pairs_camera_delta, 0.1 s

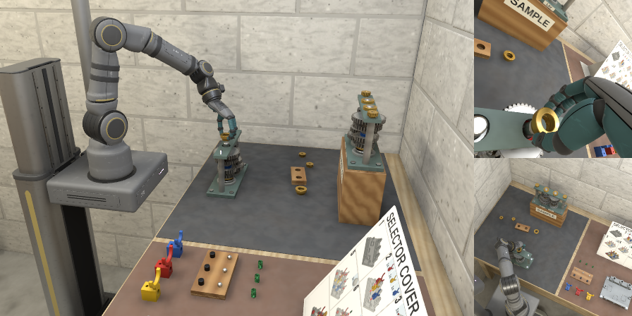R -35 -77 1309, 0 91 41, 67 31 -68, 30, tips 12 18 105, 20 61 105, 4 61 105. Base. Camera 1478, 0 -91 -41

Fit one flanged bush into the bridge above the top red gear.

position x=+0 y=+11 z=+4 grip=-14 thumb thumb_x=+2 thumb_y=+29 thumb_z=-10 index index_x=-1 index_y=-15 index_z=-4 middle middle_x=+0 middle_y=-15 middle_z=-5
